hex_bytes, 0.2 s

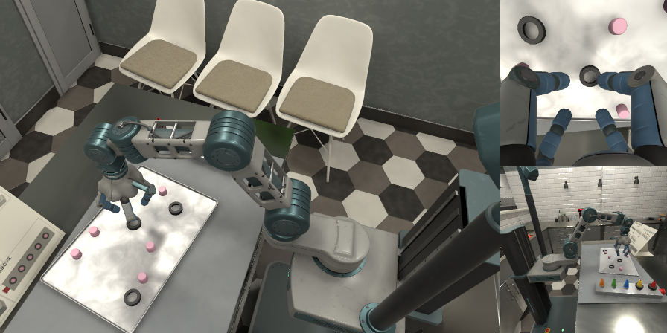R -287 885 527, 1 100 0, -94 1 -34, 56, tips 0 -37 157, 38 0 157, 0 38 157, -38 0 157. Base. Camera 993, 4 79 61, 100 -5 0

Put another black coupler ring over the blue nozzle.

8548389247F68057AAA68800800800800800800800800800800800800800800800
